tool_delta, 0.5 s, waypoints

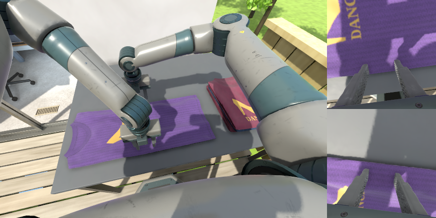R -124 545 419, 0 100 0, 98 0 19, 55. L -76 545 192, 0 100 0, 98 0 20, 56. Base. Head -12 55. Camera 1397, 0 82 57, 100 0 0

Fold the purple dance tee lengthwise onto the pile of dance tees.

R500500534 L500500531 E499500
